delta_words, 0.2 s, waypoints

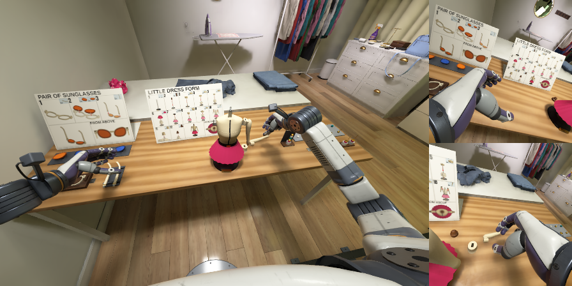R 243 443 515, -33 92 20, 30 -9 95, 29, tips 15 25 124, 23 69 126, 7 69 125, -10 40 66, -21 39 59. L -350 402 303, 68 58 45, 55 0 -83, 84, tips 15 3 124, 21 -96 126, 4 -96 125, -12 -96 122, -27 -95 107. Base. Head -8 46. Camera 613, 0 72 70, 100 0 0

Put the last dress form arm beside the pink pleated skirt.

R right 7 down 10 away 17 tipnear 3 ccw 8 tipright 5t500500500r500500500l500500500 L right 0 close 1t500500500i500500500m500500500r500500500l500498499 B500500500
